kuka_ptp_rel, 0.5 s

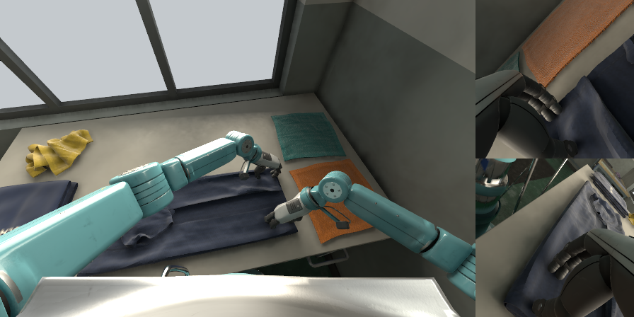R joints 21 44 -49 108 72 -64 -63, 303 -144 772, 0 0 -100, -19 98 0, 41, tips 15 19 124, 21 75 125, 4 75 125. L joints 55 -5 -71 47 69 -46 -41, 480 -108 771, 0 0 -100, -19 98 0, 41, tips 15 -19 125, 21 -75 125, 4 -75 125. Torso joints 337. Base. Head 0 55. Camera 130 0 1382, 57 0 -82, 0 -100 0

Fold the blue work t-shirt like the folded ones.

R: PTP_REL {A1 -0.28, A2 -0.12, A3 -0.13, A4 -0.54, A5 -0.08, A6 0.41, A7 -0.54}
R: GRIP(41.2)
L: PTP_REL {A1 -0.11, A2 -0.24, A3 0.06, A4 -0.57, A5 0.13, A6 0.21, A7 -0.46}
